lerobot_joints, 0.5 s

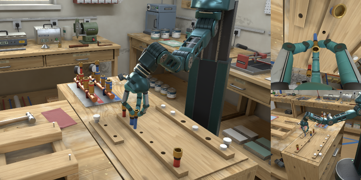R joints 2 65 51 -25 -84 -143, 706 -65 138, 0 0 -100, -73 68 0, 13, tips 0 -15 151, 12 7 151, -13 8 153. Torso joints 625. Base. Camera 1510 380 594, -81 -46 -37, -50 86 3
{"j1.pos": 1.6, "j2.pos": 64.6, "j3.pos": 51.4, "j4.pos": -25.4, "j5.pos": -84.4, "j6.pos": -143.2, "grip.pos": 9, "thumb_x.pos": 0.0, "thumb_y.pos": -15.3, "thumb_z.pos": 150.6, "index_x.pos": 12.2, "index_y.pos": 7.1, "index_z.pos": 151.5, "middle_x.pos": -13.3, "middle_y.pos": 7.7, "middle_z.pos": 152.5, "t1.pos": 625.1, "forward.pos": 0.0, "left.pos": 0.0, "turn_left.pos": 0.0}

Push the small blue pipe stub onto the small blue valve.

{"j1.pos": 12.6, "j2.pos": 64.5, "j3.pos": 57.5, "j4.pos": -25.8, "j5.pos": -89.8, "j6.pos": -146.0, "grip.pos": 23, "thumb_x.pos": 0.0, "thumb_y.pos": 14.7, "thumb_z.pos": 130.6, "index_x.pos": -26.8, "index_y.pos": -13.9, "index_z.pos": 115.5, "middle_x.pos": 27.7, "middle_y.pos": -16.3, "middle_z.pos": 112.5, "t1.pos": 625.1, "forward.pos": 0.0, "left.pos": 0.0, "turn_left.pos": 0.0}
